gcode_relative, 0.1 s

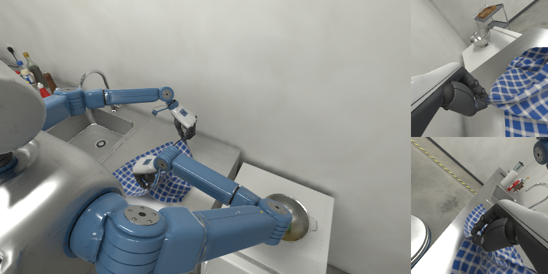R 420 53 186, 1 2 -100, -6 100 2, 0, tips 24 56 177, 36 73 178, 5 64 175, -14 57 88, -30 57 79. L 775 49 189, -1 -1 -100, 0 100 -1, 0, tips 22 -51 178, 36 -69 178, 12 -71 179, -14 -61 79, -31 -59 72. Camera -10 -437 1149, 63 29 -72, 45 -89 3

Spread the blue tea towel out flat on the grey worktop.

T1 G91 G1 X0.1 Y-0.6 Z0.5
T1 M100 (ring) 0.0 1.0 -1.6
T1 M100 (little) -1.1 0.6 -1.5
